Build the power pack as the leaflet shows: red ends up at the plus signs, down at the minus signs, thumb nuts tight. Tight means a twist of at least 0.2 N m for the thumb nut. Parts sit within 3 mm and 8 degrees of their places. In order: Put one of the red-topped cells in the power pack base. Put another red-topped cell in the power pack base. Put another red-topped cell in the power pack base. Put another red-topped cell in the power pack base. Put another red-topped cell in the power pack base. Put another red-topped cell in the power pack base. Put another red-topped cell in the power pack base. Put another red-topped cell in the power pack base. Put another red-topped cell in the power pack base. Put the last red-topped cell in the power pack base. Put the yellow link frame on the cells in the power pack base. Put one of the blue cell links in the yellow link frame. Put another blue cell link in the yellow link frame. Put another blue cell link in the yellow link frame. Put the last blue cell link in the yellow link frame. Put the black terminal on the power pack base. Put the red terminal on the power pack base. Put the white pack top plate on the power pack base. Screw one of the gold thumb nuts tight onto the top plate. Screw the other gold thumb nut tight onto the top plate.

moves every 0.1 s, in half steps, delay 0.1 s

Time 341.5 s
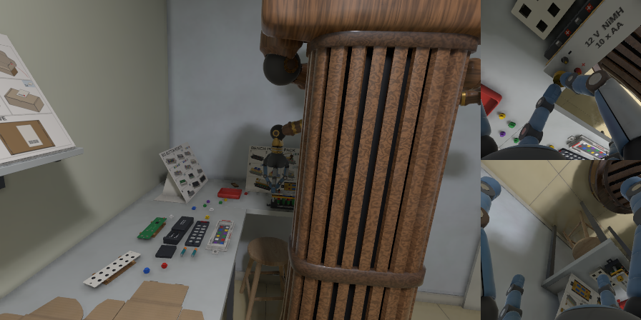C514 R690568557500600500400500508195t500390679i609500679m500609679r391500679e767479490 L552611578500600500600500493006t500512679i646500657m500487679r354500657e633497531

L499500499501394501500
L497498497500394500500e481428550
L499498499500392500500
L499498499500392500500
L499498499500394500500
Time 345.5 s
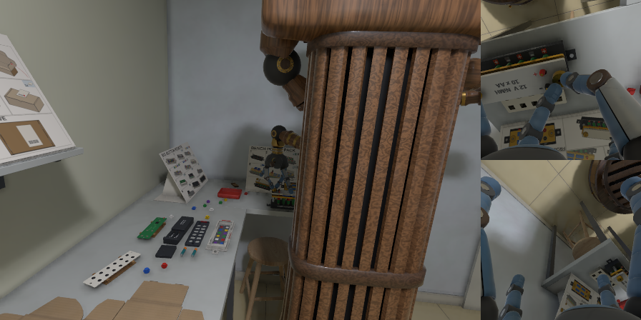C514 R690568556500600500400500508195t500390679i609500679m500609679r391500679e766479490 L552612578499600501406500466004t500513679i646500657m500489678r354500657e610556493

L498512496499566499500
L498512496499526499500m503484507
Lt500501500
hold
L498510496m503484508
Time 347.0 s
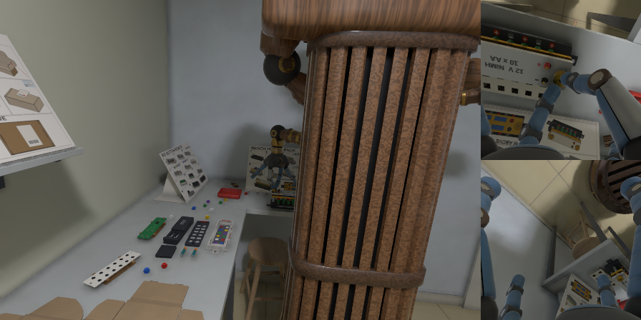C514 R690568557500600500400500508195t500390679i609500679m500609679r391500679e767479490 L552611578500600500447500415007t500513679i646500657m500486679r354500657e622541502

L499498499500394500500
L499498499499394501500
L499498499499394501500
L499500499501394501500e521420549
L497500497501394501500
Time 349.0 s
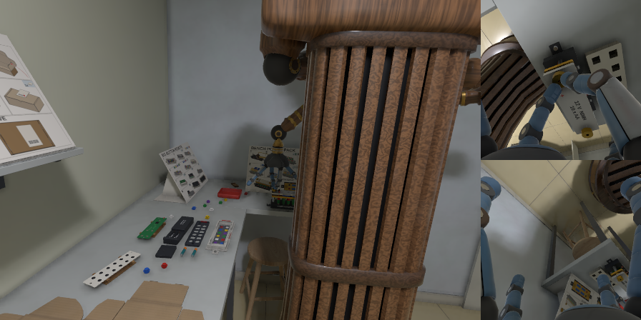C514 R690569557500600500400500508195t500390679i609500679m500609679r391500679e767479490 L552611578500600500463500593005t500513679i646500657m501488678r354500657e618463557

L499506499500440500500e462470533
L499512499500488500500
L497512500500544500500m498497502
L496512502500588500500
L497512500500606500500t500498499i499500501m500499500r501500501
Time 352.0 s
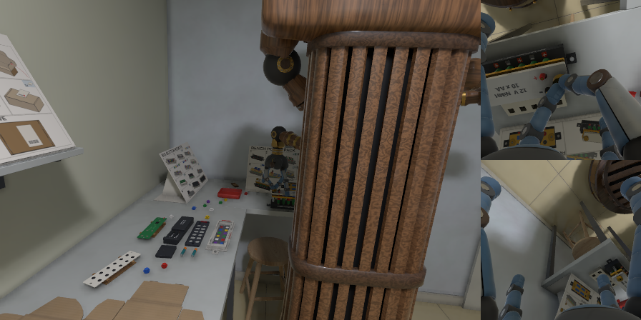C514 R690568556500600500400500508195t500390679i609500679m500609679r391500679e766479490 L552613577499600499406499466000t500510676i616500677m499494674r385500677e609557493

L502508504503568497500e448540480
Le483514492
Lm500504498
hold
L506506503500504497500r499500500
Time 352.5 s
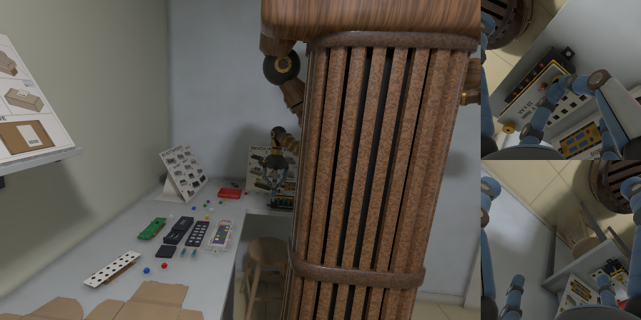C514 R690568556500600500400500508195t500390679i609500679m500609679r391500679e766479490 L551613578499600500401499513000t500509676i616500677m500494674r385500677e598566488

L506500503t500501500i508500496m500499500r492500496e509492505
L506494503500498497500t500509502i521500489m500489503r483500491e524482509
L504494501501464499500t500514502i524500486m500482504r478500487e546464518
L500496497500426500500t500513502i521500485m500484504r479500485
L498496496500410500500i508500493r486500489
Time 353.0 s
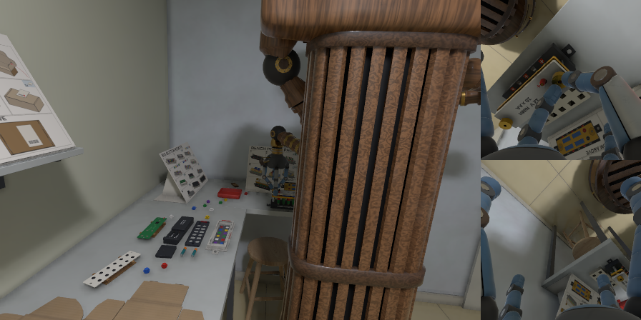C514 R690569557500600500400500508195t500390679i609500679m500609679r391500679e767479490 L552612578500600500400500502013t500518678i635500667m500485676r368500669e604562491

L498498496501408501500i506500495m500496501e567432534
L499498499501408501500
L499498499500408500500
L499500499499408501500
L499500499499408501500e544428541
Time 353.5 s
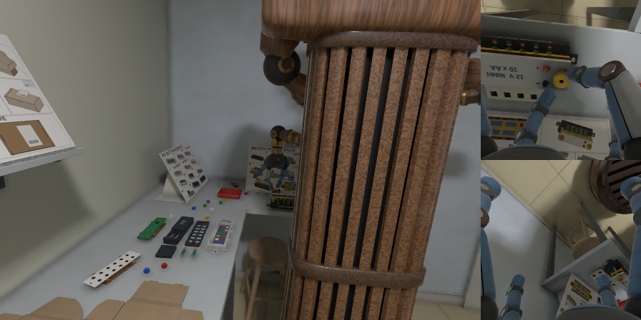C514 R690568556500600500400500508195t500390679i609500679m500609679r391500679e767479490 L552612578501600500435501424031t500525679i646500658m500475679r355500658e621544501

L499498499501408501500
L499498499501408501500
L497498497499408501500
L499500499500416500500
L499500499500448500500e514458526
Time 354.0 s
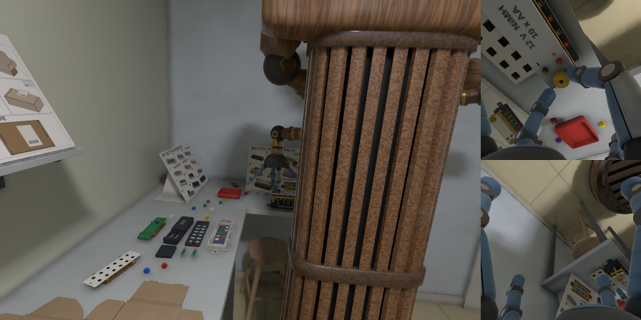C514 R690568556500600500400500508195t500390679i609500679m500609679r391500679e767479490 L552612578500600500518500402031t500525679i646500658m500475679r355500658e630525512

hold
hold
L499498499
hold
L499504499500500500500
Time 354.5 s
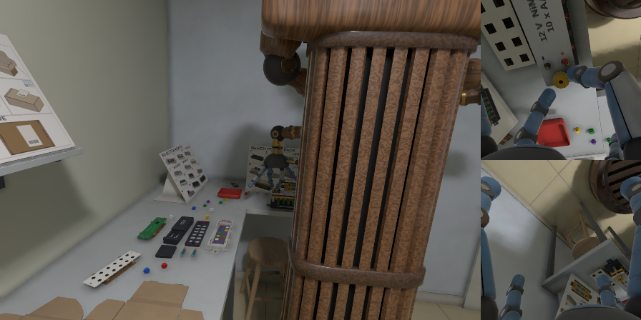C514 R690568556500600500400500508195t500390679i609500679m500609679r391500679e767479490 L552612578500600500540500408031t500525679i646500658m500475679r355500658e632520516

L500508500
L500512500
L499512499
L497508497
L497504497
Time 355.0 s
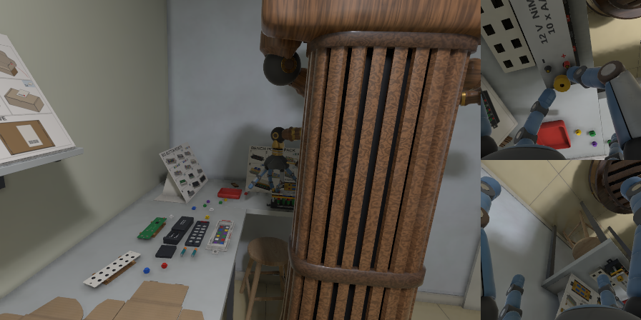C514 R690569557500600500400500508195t500390679i609500679m500609679r391500679e767479490 L552614578500600500540500408031t500525679i646500658m500475679r355500658e631521515

hold
hold
Lt500497500m500503500
Lt500495500m500505500
Lt500495500
Lt500495500m500505500
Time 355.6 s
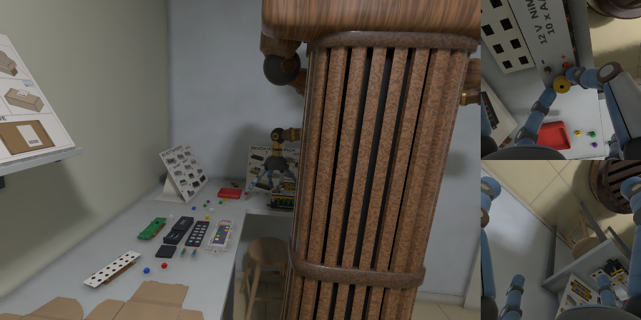C514 R690568557500600500400500508195t500390679i609500679m500609679r391500679e767479490 L552615578500600500540500408026t500523679i646500658m500477679r355500658e631521515

Lt500500499m500505500
Lt500494496i499500501m500509495r501500501
Lt500482489i496500504m500524484r506500505
Lt500473483i492500507m500537472r508500506
Lt500471481i492500507m500539470r508500506
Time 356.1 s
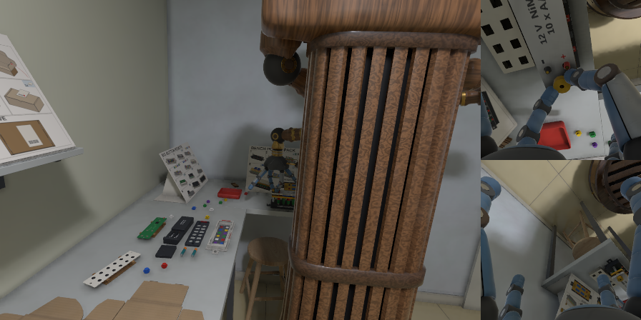C514 R690569557500600500400500508195t500390679i609500679m500609679r391500679e767479490 L552615578500600500540500408018t500520678i645500659m500482678r356500659e631521515

Li491500507m500539470r508500506
Li492500506r508500505
L499498499500506500500i493500505r508500505
L499498499500512500500i494500504r508500505
L499498499500516500500r508500505
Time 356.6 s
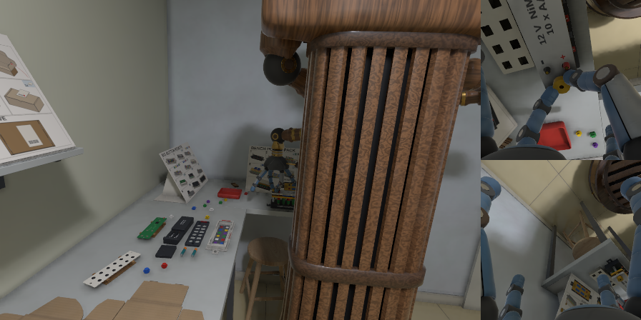C514 R690568557500600500400500508195t500390679i609500679m500609679r391500679e767479490 L552615578500600500538500408017t500518678i632500669m500482678r370500669e631521515

L497498497500516500500i496500502r508500505
L497498497501516499500i496500502r509500504
L497498497501516499500i496500502r508500504
L497498497500516500500i495500503m504539470
L496498499500516500500
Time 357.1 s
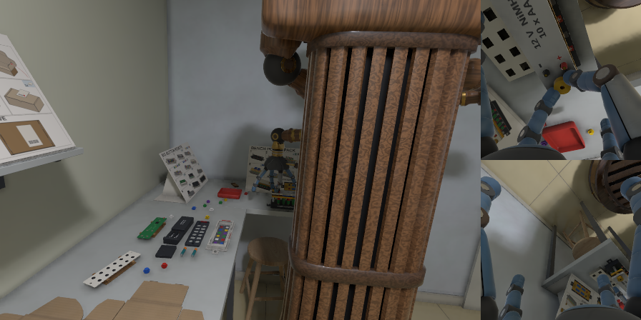C514 R690569557500600500400500508195t500390679i609500679m500609679r391500679e767479490 L553615578500600500524500403017t500518678i625500673m496482678r382500676e630525513

L494498497500516500500i496500502
L494498497500516500500
L494498497500516500500m507539470
L494498497501514501500i498500500m509539469
L494498497501508501500
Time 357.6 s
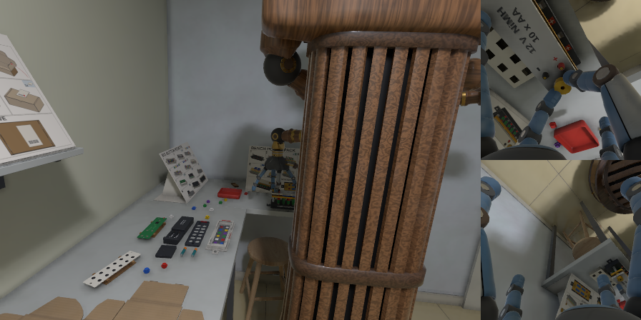C514 R690569557500600500400500508195t500390679i609500679m500609679r391500679e767479490 L553615578500600500509500400016t500518678i620500676m494482678r385500677e629528510

L494498497500504500500t499473482i497500501m510539469
hold
hold
L494498497500506500500t499473482i499500501m511539469
L494498497500514500500t499473482
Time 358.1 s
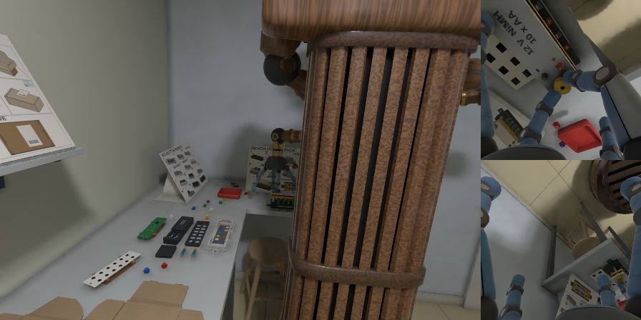C514 R690569557500600500400500508195t500390679i609500679m500609679r391500679e767479490 L553615578500600500505500400016t500518678i616500677m495482678r385500677e629529510

L494498497500516500500t499473482
L494498497501516501500t498473482
L494498497501518501500t498473482
L494498497500518500500t498473482m511539469e496506496
L496498499500516500500t498473482
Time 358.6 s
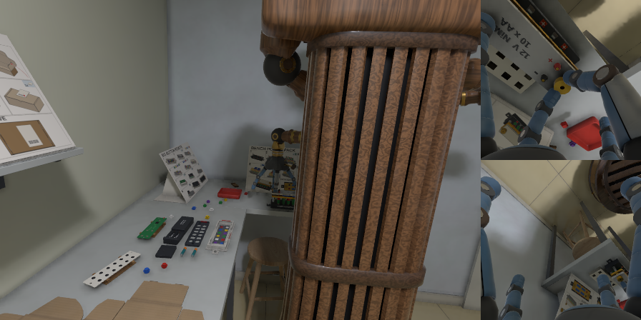C514 R690569557500600500400500508195t500390679i609500679m500609679r391500679e767479490 L553615578500600500492500400016t500518678i616500677m495482678r385500677e627532507

L496498499500516500500t498473482m512540469
L496498499500518500500t498473482
L496498499500518500500t498473482
L496498499500516500500t498473482
L496498499500516500500t497473482m513540468
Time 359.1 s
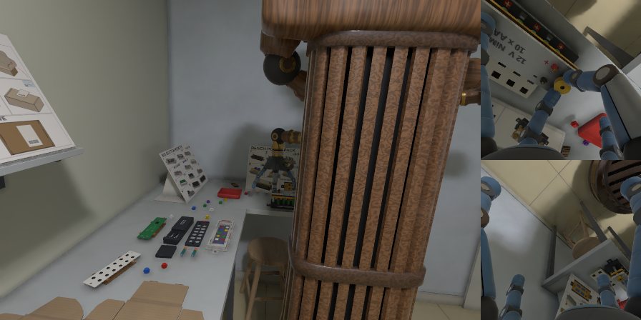C514 R690569557500600500400500508195t500390679i609500679m500609679r391500679e766479490 L553615578500600500477500403017t500518678i616500677m495482678r385500677e626534506

Lt497473482
Lt497473482
Lt497473482m514540468
Lt497473482
L496498499503504500500t497473482
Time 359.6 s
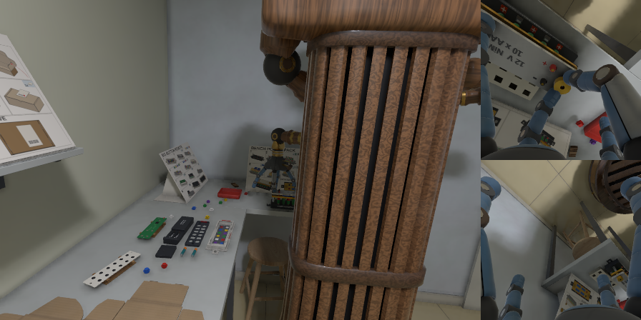C514 R690568557500600500400500508195t500390679i609500679m500609679r391500679e766479490 L553615578500600499471499404017t500518678i616500677m496482678r385500677e625536505

L496498499503510500500t497473482m514540468
L496498499500514500500t497473482
L496498499500518500500t496473482m514540468
L496498499500518500500t496473482
L496498499500518500500t497473482m515540468
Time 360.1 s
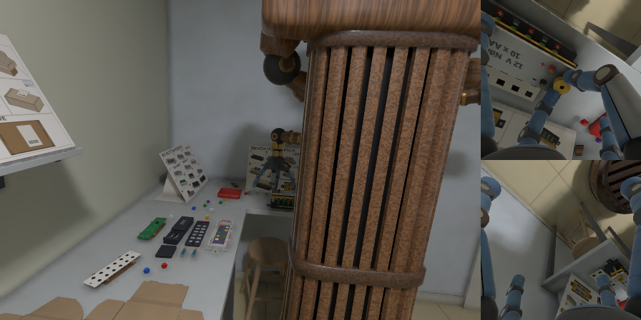C514 R690569557500600500400500508195t500390679i609500679m500609679r391500679e767479490 L552615578500600500463500407017t500518678i616500677m496482678r385500677e624538503

L496498499500518500500t496473482
L497498497500518500500t496473482
L499498499500518500500t496473482
L497498497501518499500t496473482
L497498497501518499500t496473482
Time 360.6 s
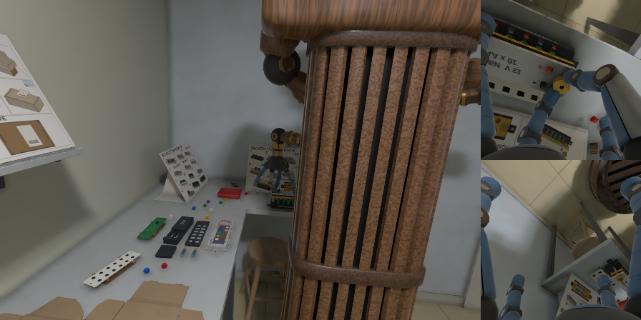C514 R690569557500600500400500508195t500390679i609500679m500609679r391500679e767479490 L552615578500600500451500413017t500518678i616500677m497482678r385500677e622541501

L497498497500518500500t496473482m516540467
L499498499500518500500t496473482
Lt496473482
Lt496473482
Lt496473482m517540467
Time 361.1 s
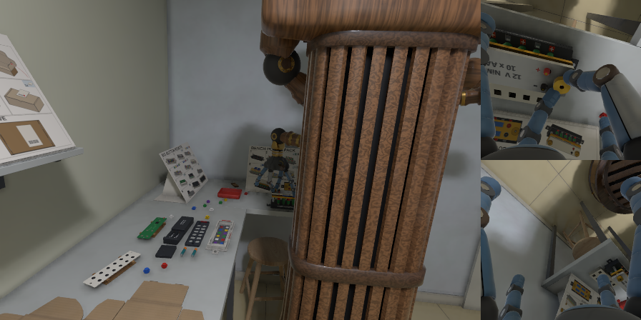C514 R690568557500600500400500508195t500390679i609500679m500609679r391500679e766479490 L552615578500600500439500421017t500518678i616500677m496482678r385500677e620544499

Lt495473482
Lt497479487m511534475
Lt499493496m504512494
Lt500501500m500499500
L496498499t500501500
L496498499t500501500m502498500
Lt500502499m502498499
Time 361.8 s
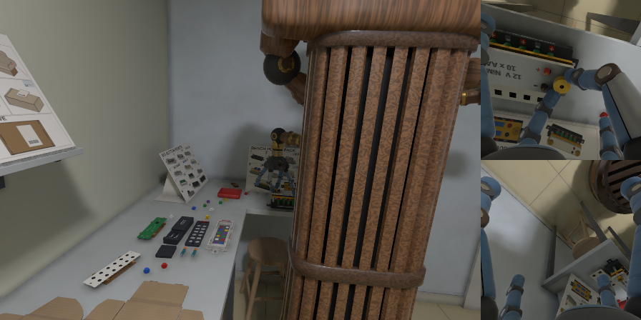C514 R690568556500600500400500508195t500390679i609500679m500609679r391500679e766479490 L552615578500600500439500421022t500521679i616500677m495479679r385500677e620544499

L499496499t500505499i506500497m502494499r494500497
L499482499t500508500i517500491m503492500r483500491e507490507
L499462499t500505501i522500486m503494501r483500490
L498440496i519500487r484500490
L498422493i512500490r485500489
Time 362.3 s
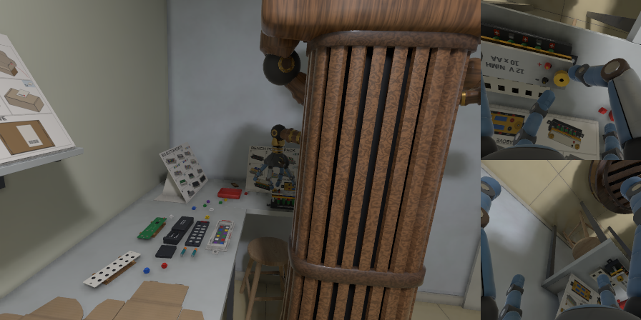C514 R690569557500600500400500508195t500390679i609500679m500609679r391500679e766479490 L552609578500600500438500421037t500528678i634500667m499472678r369500669e621543500

L498414490i508500493r488500491e529454527
L495414487t500503500i505500496m500497500r493500494e543430536
L497424489t500509500m501491500r497500497e546416539
L497438489t500514500i501500499m501486500e535430530
L495456490t500513500m500487500e518462516
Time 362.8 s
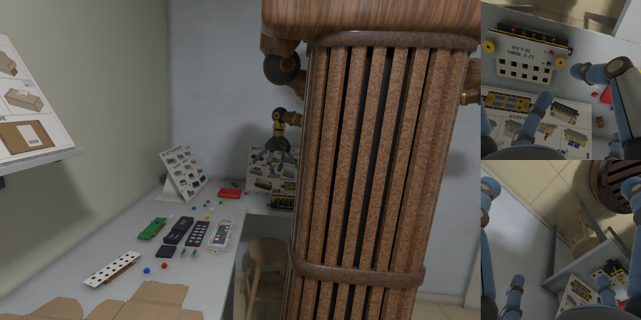C514 R690569557500600500400500508195t500390679i609500679m500609679r391500679e767479490 L552587576500600501438501421049t500535679i646500658m500466678r355500658e629529507

L497472492
L497486494t500503500
hold
hold
hold
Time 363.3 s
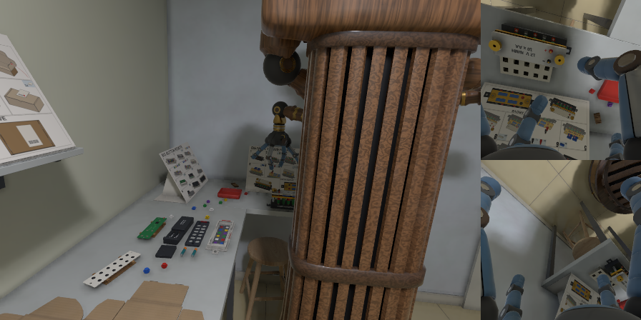C514 R690568556500600500400500508195t500390679i609500679m500609679r391500679e767479490 L552582574500600500438500421069t500545679i645500658m500456678r354500658e632524509

L499500499
hold
hold
hold
hold
